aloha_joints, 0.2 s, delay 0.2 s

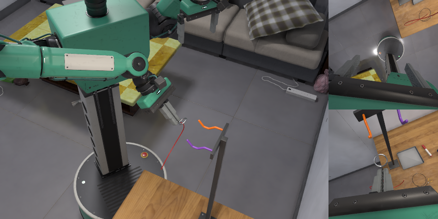R joints 132 22 -112 118 -98 50 -98, 540 40 496, 57 35 -75, 41 -90 -11, 3. L joints -12 135 54 117 -35 94 -124, 362 223 635, 0 0 -100, 0 -100 0, 110. Torso joints 796. Camera 1123 -326 1279, -59 33 -73, 49 87 0
[-0.213, 2.355, 0.941, 2.040, -0.619, 1.645, -2.159, 1.00, 2.306, 0.382, -1.952, 2.058, -1.715, 0.872, -1.706, 0.03, 0.796]

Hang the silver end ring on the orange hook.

[-0.213, 2.356, 0.942, 2.038, -0.618, 1.647, -2.160, 1.00, 2.351, 0.387, -1.926, 2.017, -1.691, 0.861, -1.901, 0.00, 0.795]
